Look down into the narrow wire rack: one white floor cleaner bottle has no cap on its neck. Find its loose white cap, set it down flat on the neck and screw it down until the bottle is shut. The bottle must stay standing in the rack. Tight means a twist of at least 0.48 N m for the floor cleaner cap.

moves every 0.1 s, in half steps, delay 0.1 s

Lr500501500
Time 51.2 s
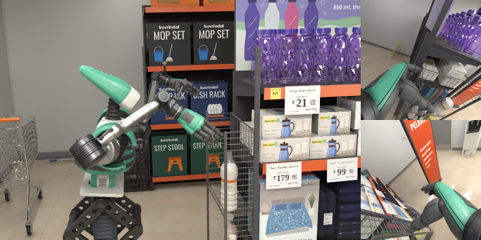C512 R526589620559558556555521420096t515488623i521606624m504606625r487607622l472604602e419594571 L509578790541552425411504455096t515512623i521394624m504394625r487393622l472396602e439635816

R502508508502502502500 L504506490506502498500t500494501i500506501m500506500r500506500l500504502
R504524522502504504500 L512514474514506494500t500489501i500511501m500512500r500512500l500509504
R507538536504508508500 L521522458522512488500t500488501i500512501m500512500r500512500
R509548546504510512500 L527528446526514486500t500487500i500512500m500512500r500512500
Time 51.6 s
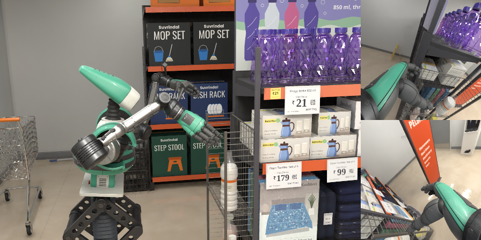C512 R526593623559559555553523419096t515488623i521606624m504606625r487607622l472604602e421594571 L511580786540556427410510458086t515504624i521403626m504402625r487402622l472402605e440636815

R511550548502508512500 L529530446526514486500t500497500i500501500m500501500r500506500l501505503
R509546542502508510500e606572498 L525528450524512488500t500488500i500506500m500503500r500506500l501507503
R507542536502508508500e634618512 L521528454522510490500t500497500i500502500m500503500r500502500l501507503
R507548540502510510500e635622532 L525532450524512490500t500496500i500504500m500505500r500504500
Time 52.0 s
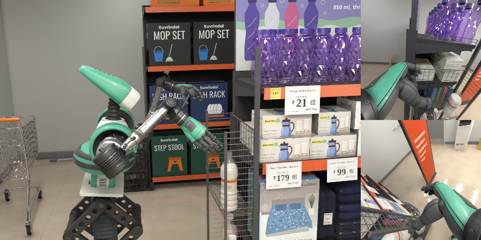C512 R528603633557563552545529416096t515488623i521606624m504606625r487607622l472604602e439601570 L516587775538566435408525471068t515493625i521411626m504408625r488411622l473409608e441639813

R509552550500512512500e613576544 L529538442528514488500i500503500m500505500r500502500
R509556556498512510500e583534543 L531546438530516488500t500490500i500505500m500502500
R505556558496510508500e563516537 L531552436530516488500t499500500i500500499l500499500
R503556556496510508500e555506535 L533560437530514492500t500502500i500500499m500501500l499500500
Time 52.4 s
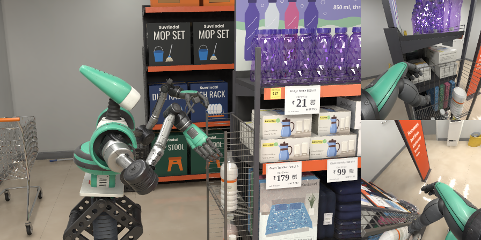C512 R530615643557567547536532412096t515488623i521606624m504606625r487607622l472604602e462619577 L523597763537576446408537488058t515488625i521416626m504413625r488414622l473412610e443641811

R503556554494512506500e553500535 L535570437530512496500t500505500i500499500
R505558552494512504500e549502535 L535578443526510500500
R503558554494510502500e545496535 L535586449524506506500l500499499
R501558554494508498500e539488533 L533590457520504510500l500499499
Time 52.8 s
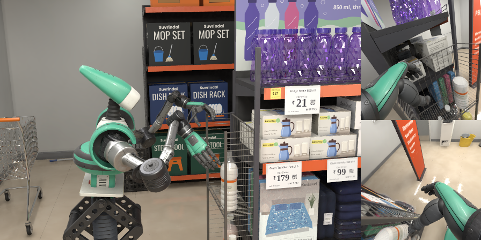C512 R530628655558571539527529408096t515488623i521606624m504606625r487607622l472604602e474620585 L530613751534585460408538504062t515491625i521415625m504414625r488414622l472414610e446643808

R499558554494508496500e539482535 L531590460518502512500l500500499
R497560554494506494500e541482543 L531594462516500512500l500500499
R497558554494506494500e543480547 L531594466516498512500l499496499
R499560554492506492500e545480553 L531596468514498514500
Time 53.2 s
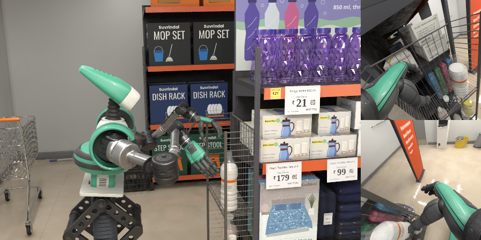C512 R530641666563571532522523405096t515488623i521606624m504606625r487607622l472604602e483617593 L537634743525593472405529510062t515492625i521415625m504414625r488414622l474418611e450647804

R499560554492506490500e545480561 L531594468514498514500
R497560554492506488500e543484567 L531596468514498514500l500499499
R495558554492504488500e541482577 L530596470512496512500l500499499
R495560554492504486500e539480585 L530596470512496512500l500500499
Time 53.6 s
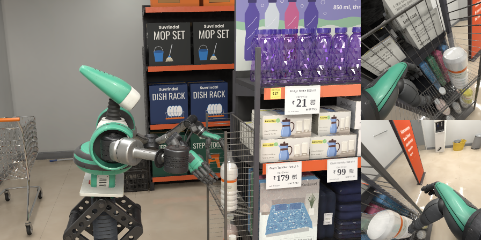C512 R531653678570567525520516403096t515488623i521606624m504606625r487607622l472604602e492613607 L543655736514597482402517511062t515492625i521415625m504414625r488414622l473415610e454651798

R495560556492506484500e536484595 L528598470514494512500l500500499
R495560556492506482500e530488605 L528594472514494510500l499495498
R495560554492506480500e520494614 L528590474512494510500
R495554550492506480500e510496614 L524578476510494508500
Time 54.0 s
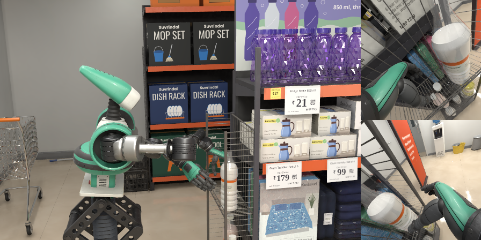C512 R530666689580558518517507402096t515488623i521606624m504606625r487607622l472604602e500610628 L549676731506600492401506509062t515492625i521415625m504414625r488414622l474417611e458655789

R495548546494504480500e502498606 L520564480510496506500
R495538536496504484500e497504586 L516554484508496504500l500500499
R498524526496504488500e493504564 L516544486506496504500
R498512512498504494500e495502534 L510528490504496502500l499496499
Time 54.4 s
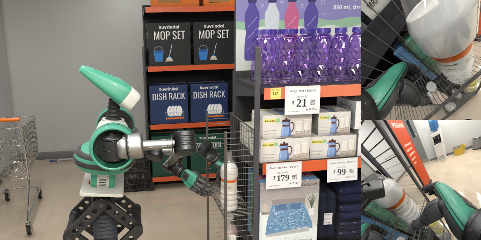C512 R530675698588546513514501401096t515488623i521606624m504606625r487607622l472604602e501610650 L553690727501600499400501506062t515492625i521415625m504414625r488414622l474417611e462657781

R498504504
R498500500500500500500
Ll500499499
L500502500t500499500i500502500m500502500r500502500l499497499
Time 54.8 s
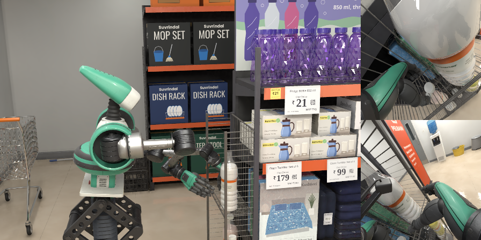C512 R530676699589544511513500401096t515488623i521606624m504606625r487607622l472604602e500610655 L554692726500600500400500504062t515492625i521415625m504414625r488414622l473414610e463657779

L498520500t500493500i500507500m500507500r500507500l499502499
L496540500t500489500i500512500m500512500r500512500l499505499
L496550500t500489500i500512500m500512500r500512500
L498548500t500490500i500512500m500512500r500512500l500508499
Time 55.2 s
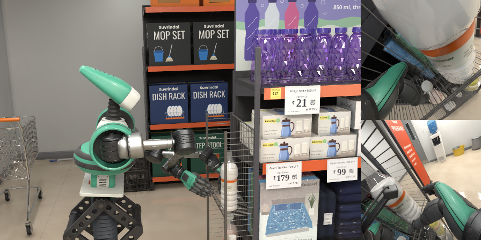C512 R530676699589544512513500401096t515488623i521606624m504606625r487607622l472604602e500610655 L554698726500600500400500504046t515484625i521424626m504423625r488423622l473419610e462659779

L498534500t500490500m500510500r500511500l500510499
L498512500t500491500i500505500m500505500r500505500l500510500
Lt500498499m500501499r500505500l500505500
Lt501484495i500509497m500505498r500504500l500506500
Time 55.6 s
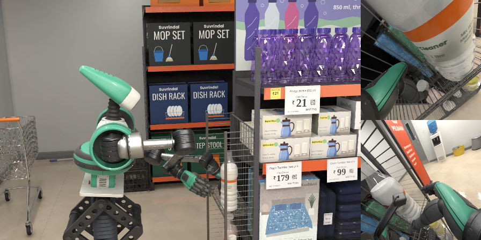C512 R530676699589544512513500401096t515488623i521606624m504606625r487607622l472604602e500610655 L553703726500600500400500504030t515476625i521432626m504432626r488434622l473430609e460661778

Lt503471489i499516494m500509496
Lt504464486i499520493m500511496
Lt503472490i499516495m501510497
L500498500t502477493i499515496r500501500l500502500
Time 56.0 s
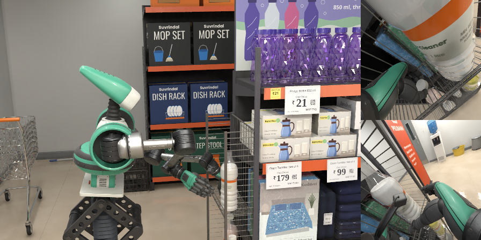C512 R530676699589544512513500401096t515488623i521606624m504606625r487607622l472604602e500610655 L553704726500600500400500504026t516473624i521433625m503431625r488438622l473435609e460661778

L496476500502500496500
L492448498504498490500t501478493i499515496
L490422496506496492500t501480494i500513496m500510497
L490406492506494502500t501478493i500514496
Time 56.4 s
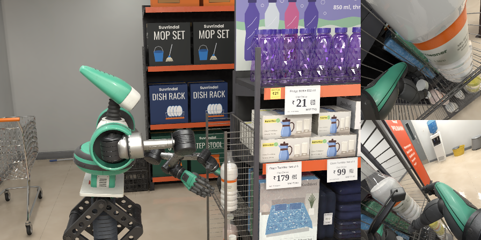C512 R530676699589544512513500401096t515488623i521606624m504606625r487607622l472604602e500610655 L552697726504600502400504503027t515474624i521433625m504431626r488438622l473437609e460660779

R508494498500492498500 L494396490506490504500t502477493i499515496
R518490496502482496500 L498396488508488502500t502475491i499515495m501511496e540462483
R528484494502476492500 L500396488508486498500t502476492e542458481
R536480495502476490500 L502396486508484496500e540458475
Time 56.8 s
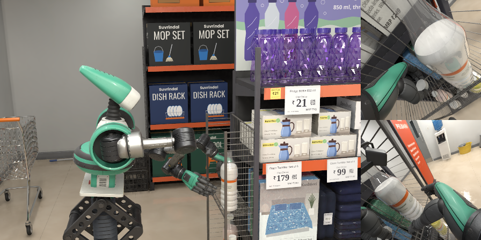C512 R532675699589542520521501402096t515488623i521606624m504606625r487607622l472604602e500608653 L552675725503600507400504496026t515474624i521434625m504432626r488439622l473437609e466655777

R544482499502488488500 L502398486506484492500e540458471
R554486503504504484500 L504398484506484490500
R556492507504512484500 L506400482504484490500e538448473
R554498511504512486500 L506400478504484488500t501478493i499513496m501510496e540426483
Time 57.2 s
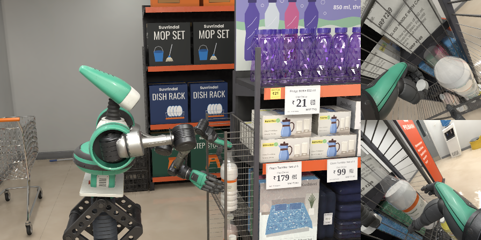C512 R543671699591532525526500403096t515488623i521606624m504606625r487607622l472604602e500604651 L553653722509599512402510484026t515474624i521434625m504432626r488439622l473437609e474646772

R544502509504502490500 L506400472502484488500t501477493i499514496e540408491
R534500505502490492500 L507402466500484488500t501480494i499512497m500509497e536398487
R526500498502484492500 L503414454494482494500t502477493i499514496m500510497e530398472
R522498498502482494500 L499426442490480502500t502475492i499515495m500511496e523402456
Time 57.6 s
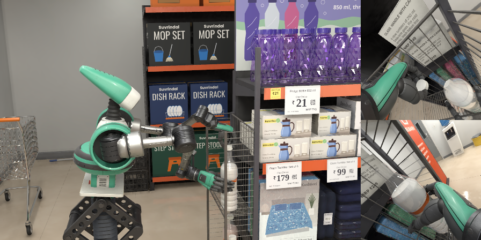C512 R552671701593525527527500404096t515488623i521606624m504606625r487607622l472604602e500606653 L555632715515598515406519472026t515474624i521434625m504432625r488439622l473437609e483627769

R518500498502482496500 L493454440484480510500t502476492e515422450
R516500500502484496500 L489482444480484516500e507446458
R510500502500490498500 L489500458482488518500i499514496e503468468
R504500502 L490504474488490516500e502480472
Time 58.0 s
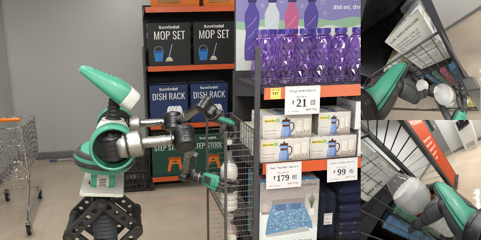C512 R556671701590521538539501408096t515488623i521606624m504606625r487607622l472604602e500605650 L553624703506600504410507457026t515474624i521434625m503432625r488439622l473437609e486610759

L494502486494494510500t502478493i499513496m501510497e500490484
Lt501484496i499510497m501508497
hold
L500500502
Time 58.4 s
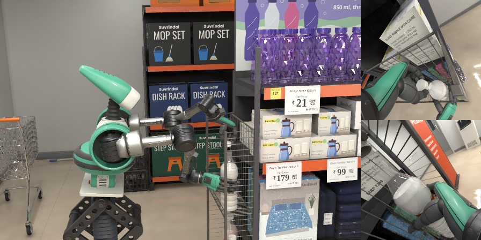C512 R556671701590521539540500408096t515488623i521607624m504606625r487607622l472604602e500604650 L552625700500600500411500454027t515474624i521434625m504432625r488439622l473437609e487608755

hold
Ri500499501 Lt501481495
Rt500504501m500496500r500496500l500497502 L502506500t502480494i499511497
Rm500495500r500495500 L508520498m501508497e498498508
Rt500504501m500495500r500495500l500497502 L510532498t502479494e498494512
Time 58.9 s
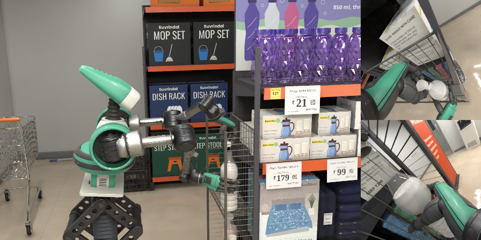C512 R556671701590521539539500408096t515489623i521606624m504606625r487606622l472604603e500604650 L552625700500600500411500454027t515475624i521434625m504432625r488439622l473437609e487608755

Rt500507501m500495500r500495500l500496502 L508532500t502478493i499513496m501509497e498498512
Rt500506500m500495500r500495500 L502528500t502479494i499512496e498504512
Rt500505500m500495500r500495500l500497501 L500526500e498506510
Rt500503500m500495500r500495500l500499501 L500522500e498502510
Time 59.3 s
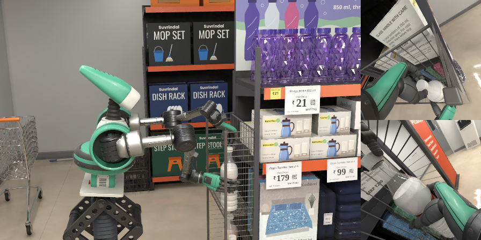C512 R556671701590521539540500408090t515497625i521606624m504599625r488599622l472599605e500604650 L553632700500600500411500454027t515474624i521434625m504432625r488439622l473437609e487607757

Rt500505500m500495500r500495500
Rm500495500r500495500l500496502 L498502500t502477493i500513496
Rt500504500m500495500r500495500l500499500 Lt502473491i500515496m500510497
Rt500504500m500495500r500495500l500498501 Lt503470489i499517495m500511496
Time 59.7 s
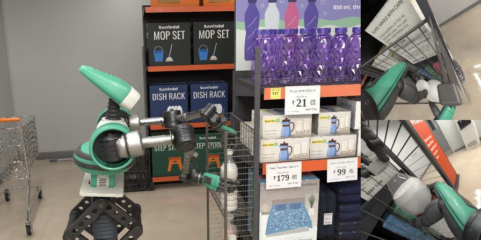C512 R556671701590521539540500408082t515502625i521606624m504593625r488593622l472597606e500604650 L554635700500600500411500454027t515475624i521434625m504432625r488439622l473437609e487607758

Rt500504500m500495500r500501500l500497501 Lt503469488i499517494m500512496
Rt500504500m500501500r500501500l501492503 Lt503470489i499517494
Rt500511500i500493502m500497500r500501500l501498501 L500502500500512500500t503472490
Rt501526498i500485504m500492499r500497500l500501500 L498502500500544500500t502474491i499515495m501511496
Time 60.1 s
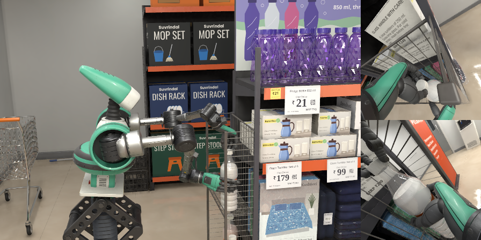C512 R556671701590521539540500408078t515505624i521605624m504590625r488592622l472593608e501604650 L553635700500600500411500454026t515474624i521434625m503432625r488439622l473437609e487607758

Rt502539493i499478504m500487498r500495500 L496502500498572500500t502476492i499514496
Rr500497500l500498501 L496502500498586500500t502478493i499513496m501510497
Rt502537492i500479502m500485498r500494500 L496502500500594500500t502479494i499512497
Rt502533493m500484498r500493500 L494502498500602500500t501480494m501509497e485520550
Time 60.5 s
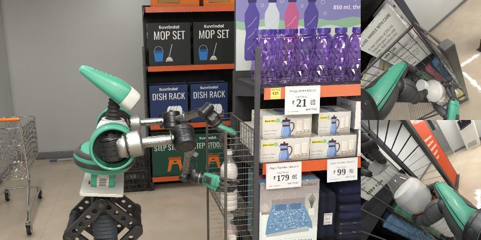C512 R556671702590521539539500408064t516513624i520596627m504588625r488590621l472593608e500604650 L553635700500600500400500497026t516474624i521434625m504432625r488439622l473437609e485611769

Ri500486501r500492500l500498501 L494502500500606500500
Ri500491501m500485498l500498501 L494502502500608500500t500481494i499512496
Ri500493501r500495500 L496502504498606500500t501479494i499513496
L496504502498602500500t501477493i499514496m501510497
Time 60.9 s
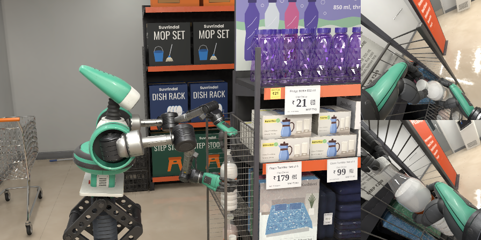C512 R556671702590521539540500408056t516516624i521589627m504586625r487587622l472590609e500604650 L552635700500600501426499567026t516474624i521434625m504432625r488439622l473437609e483615776

Rr500497500l500499500 L496502502500596500500t501475492i499515495m501511496
L496502502500588500500
L498502502498572500500
L498502500500540500500
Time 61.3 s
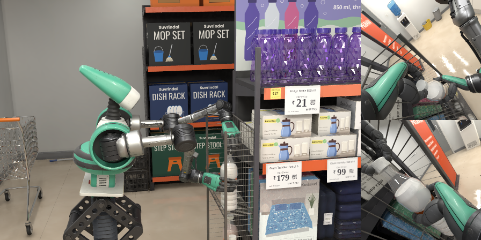C512 R556671702590521538539500408056t516516624i521590628m504586625r487587622l473589609e500604650 L551635700500600500487500599026t515474624i520434625m504432625r488439622l473437609e485614766

hold
L498502500t502474491
hold
Lt501484496i500509498m501507498
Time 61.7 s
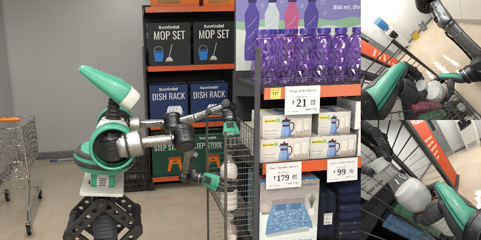C512 R556671702590521538539499408056t516516624i521589628m504586625r487587622l473589609e500604650 L551635700500600500505500600026t515474624i520434625m504432625r488439622l473437609e486612761

L502502500t500497500i500502500m500501500
L504502502500486502500t500501500i500499500m500499500r500499500l500499500
Rt500530493m501486498 L506502502500456502500t500501500i500499500m500498500r500498500l500498500
L508502504500428500500t501501500i500498500m500498500r500497500l500497500e487520568
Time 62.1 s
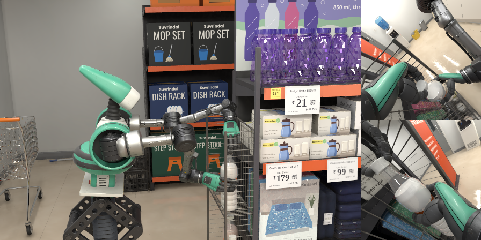C512 R556671702590521538539500408056t516516624i521589628m504585625r487587622l473589609e500604650 L552635700500600500501500600029t514476624i521433625m504431625r488438622l473437609e486612761

L506500504500412500500t501502500i499498500m500498500r500497500l500497500
L502500504500404500500t500507500i499493500m500493500r500490500l500489500
L500498500500398500500t500507500i500492499m500494500r500487500l500487500
L498498498500396500500t500505500i500492499l500489500
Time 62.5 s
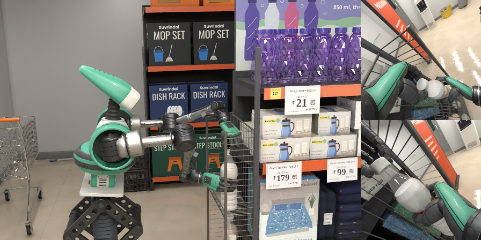C512 R556671702590522538539500408056t516516624i521589628m504585625r487587622l473589609e500604650 L553636701499600501444499583036t515479624i520428626m504427625r488434622l472432609e483615774

L498498498498394498500i501497500
L498498498500396498500
L498498496500400500500i500502500
Rt500530493i500494500r501497500l499500500 L498498496500406500500e515472442
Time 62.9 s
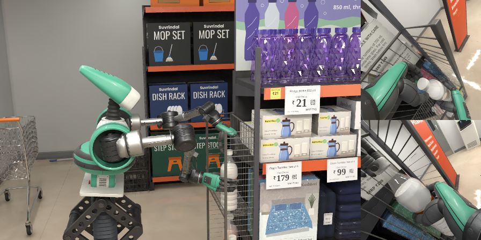C512 R556671702590521538539500408056t516516624i521589628m504585625r487587622l473589609e500604650 L552635701500600500402500520046t515484624i521422625m504423625r488423622l472421609e483612774

L498500498500412502500i500501500
L500500498502430502500
L498500498502462500500
hold
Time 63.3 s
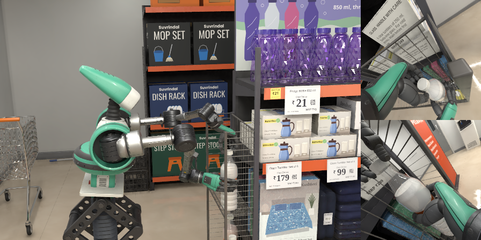C512 R556671702590521539539500408056t516516624i521588627m504586625r488587622l472589609e501604650 L553635701500600499409500458046t515484624i521423625m504423625r488423622l472421609e486608762

hold
hold
Ri500496501r500496500 L502502500t500495500i500504500m500505500r500505500l500504500
L504506498i500505500l500505500
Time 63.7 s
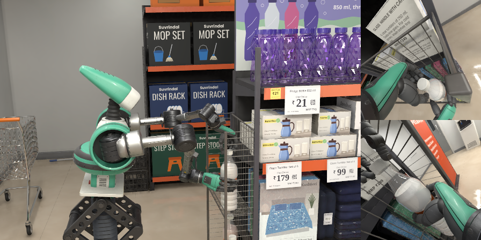C512 R556671702590521538539500408056t516516624i521588627m504586625r488587622l472589609e500604650 L552635701501600500411500454046t515484624i521423625m504423625r488423622l472421609e486607760

Lt500495500i500505500m500505500r500505500l500505500
L500502500t500496500i500505500m500505500r500505500l500505500
Lt500496500i500505500m500505500r500505500l500505500
L500500500500506500500t500496500i500505500m500505500r500505500l500505500
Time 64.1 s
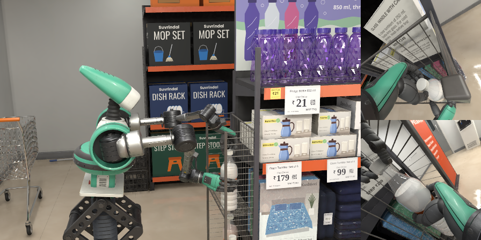C512 R556671702590521538539500408057t516516624i521590628m504586625r488587622l472589609e500604650 L553636701500600500411500454034t515478624i521429625m504429625r488429622l472427609e486608760

L500500500500534500500t500501500i500499500m500505500r500505500l500505500
L500500500500564500500i500499500m500505500r500505500l500505500
L498500502500582500500t500492499i500505499m500501499r500505500l500505500e487514566
L498500502500592500500t502478495i500513497m500504498r500503500
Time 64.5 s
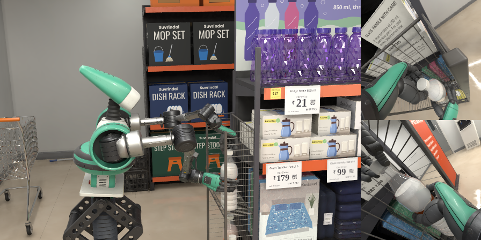C512 R556671701590521538539500408057t516516624i521590628m504586625r488587622l472589609e500604650 L553636701500600500403500477031t515478624i521430626m504435626r488435622l472433609e485609766

L498500500500600500500t503467489i499519495m501507497
L498500500500604500500t504465485i499523493m501510496
L498500500500606500500t504465486i499525492m501511496
L500500500498606500500t504467486i499526491r500502500l500502500
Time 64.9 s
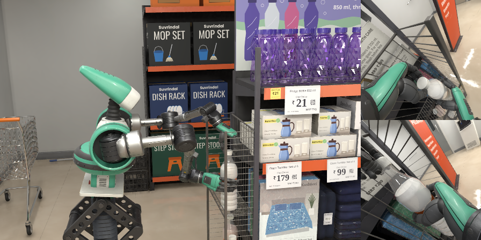C512 R556671701590521538539500408057t516517624i521590628m504586625r488587622l472589609e501604650 L553637701500600501412499547025t515472624i521429626m504435625r488438622l472436609e482614777

Rt499529494 L500500500498602500500i499527491
L500500500500596500500
L498500500500590500500
L496500500500578500500
